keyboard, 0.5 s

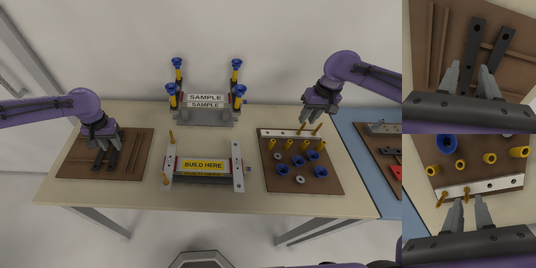R 378 502 452, -1 100 0, -100 -1 4, 24. L -319 561 377, 0 100 0, -100 0 -5, 37. Base. Camera 1463, 0 79 61, 100 0 0

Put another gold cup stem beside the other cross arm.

R> d1 f6 w1
